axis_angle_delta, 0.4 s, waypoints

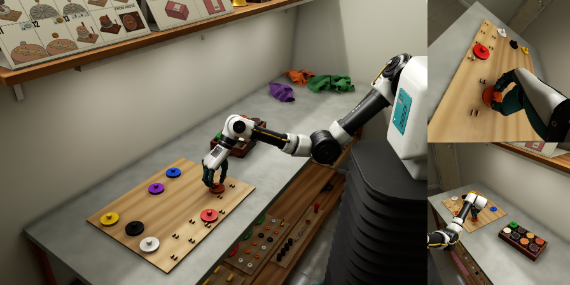R 601 -111 39, 0 0 -100, 70 71 -1, 28, tips 15 25 125, 24 69 125, 6 68 125, -10 40 66, -21 39 59. Base. Camera 489 907 792, 10 -86 -50, -99 -11 -1

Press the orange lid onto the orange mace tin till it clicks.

position: 0.0 0.0 -0.4; rotation: -0.27 -0.96 0.11 0.1; gripper: 2.6; thumb: 0.0 0.3 0.0; index: 0.0 -0.2 0.0; middle: 0.0 -0.2 0.1; ring: 0.0 0.0 0.0; little: 0.0 0.0 0.0
base: 0.0 0.0 0.0
